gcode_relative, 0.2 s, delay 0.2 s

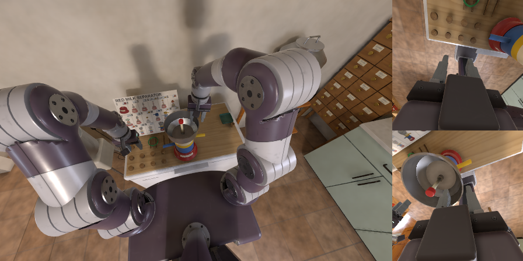R 385 -102 392, 1 8 -100, -19 -98 -8, 40. L 351 224 285, 0 0 -100, 0 -100 0, 44. Base. Camera 12 -15 886, 52 -12 -84, -22 -98 0

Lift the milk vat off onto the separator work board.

T1 G91 G1 X0.7 Y-2.3 Z-21.4
